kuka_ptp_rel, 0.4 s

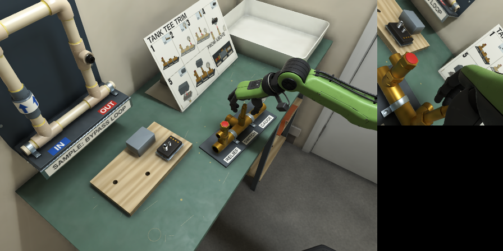R joints 17 5 85 -64 -10, 592 -212 118, 3 -18 -98, 99 12 1, 41, tips 15 19 125, 24 75 126, 6 75 125, -10 40 66. Torso joints 901. Base. Camera 446 409 773, 32 -56 -77, -87 -48 -1

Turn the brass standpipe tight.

PTP_REL {A1 -0.04, A2 -0.10, A3 -3.98, A4 3.99, A5 -0.03}
GRIP(40.8)
